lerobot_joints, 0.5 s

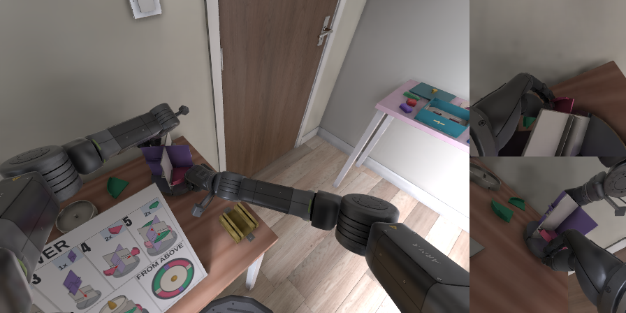R joints 55 3 -91 72 25 -26 39, 461 203 47, 18 27 -95, 52 79 32, 0, tips 15 43 125, 24 53 126, 7 51 126, -10 41 63, -22 40 57. L joints 64 35 -77 63 32 -87 94, 583 381 87, -8 9 -99, -46 -89 -5, 0, tips 16 -41 124, 24 -53 126, 6 -54 125, -10 -43 55, -22 -42 51. Torso joints 362. Base. Head 7 48. Camera 74 12 672, 66 8 -75, 13 -99 0
{"right_j1.pos": 55.3, "right_j2.pos": 2.5, "right_j3.pos": -90.6, "right_j4.pos": 71.6, "right_j5.pos": 24.6, "right_j6.pos": -26.3, "right_j7.pos": 38.9, "right_grip.pos": 0, "right_thumb_x.pos": 15.5, "right_thumb_y.pos": 43.1, "right_thumb_z.pos": 124.9, "right_index_x.pos": 24.1, "right_index_y.pos": 52.8, "right_index_z.pos": 125.7, "right_middle_x.pos": 6.5, "right_middle_y.pos": 51.2, "right_middle_z.pos": 126.0, "right_ring_x.pos": -9.6, "right_ring_y.pos": 41.0, "right_ring_z.pos": 63.1, "right_little_x.pos": -21.6, "right_little_y.pos": 39.9, "right_little_z.pos": 57.1, "left_j1.pos": 64.3, "left_j2.pos": 35.0, "left_j3.pos": -77.0, "left_j4.pos": 63.3, "left_j5.pos": 32.2, "left_j6.pos": -86.6, "left_j7.pos": 93.8, "left_grip.pos": 0, "left_thumb_x.pos": 15.8, "left_thumb_y.pos": -40.8, "left_thumb_z.pos": 123.7, "left_index_x.pos": 24.4, "left_index_y.pos": -53.0, "left_index_z.pos": 125.6, "left_middle_x.pos": 6.4, "left_middle_y.pos": -53.9, "left_middle_z.pos": 125.4, "left_ring_x.pos": -10.0, "left_ring_y.pos": -43.3, "left_ring_z.pos": 55.4, "left_little_x.pos": -21.8, "left_little_y.pos": -41.5, "left_little_z.pos": 50.8, "t1.pos": 361.9, "forward.pos": 0.0, "left.pos": 0.0, "turn_left.pos": 0.0, "pan.pos": 7.2, "tilt.pos": 48.1}

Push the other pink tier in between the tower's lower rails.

{"right_j1.pos": 56.1, "right_j2.pos": 0.5, "right_j3.pos": -91.1, "right_j4.pos": 68.6, "right_j5.pos": 26.2, "right_j6.pos": -25.3, "right_j7.pos": 38.2, "right_grip.pos": 0, "right_thumb_x.pos": 15.3, "right_thumb_y.pos": 46.5, "right_thumb_z.pos": 123.8, "right_index_x.pos": 23.7, "right_index_y.pos": 51.3, "right_index_z.pos": 125.2, "right_middle_x.pos": 6.3, "right_middle_y.pos": 49.2, "right_middle_z.pos": 124.9, "right_ring_x.pos": -9.6, "right_ring_y.pos": 41.0, "right_ring_z.pos": 63.2, "right_little_x.pos": -21.4, "right_little_y.pos": 39.9, "right_little_z.pos": 57.1, "left_j1.pos": 63.9, "left_j2.pos": 35.4, "left_j3.pos": -79.1, "left_j4.pos": 67.6, "left_j5.pos": 32.2, "left_j6.pos": -88.3, "left_j7.pos": 97.4, "left_grip.pos": 0, "left_thumb_x.pos": 17.9, "left_thumb_y.pos": -51.4, "left_thumb_z.pos": 119.7, "left_index_x.pos": 22.4, "left_index_y.pos": -46.2, "left_index_z.pos": 122.9, "left_middle_x.pos": 5.9, "left_middle_y.pos": -49.8, "left_middle_z.pos": 123.5, "left_ring_x.pos": -10.1, "left_ring_y.pos": -43.6, "left_ring_z.pos": 55.2, "left_little_x.pos": -21.4, "left_little_y.pos": -41.5, "left_little_z.pos": 50.8, "t1.pos": 361.4, "forward.pos": 0.0, "left.pos": 0.0, "turn_left.pos": 0.0, "pan.pos": 7.2, "tilt.pos": 48.1}
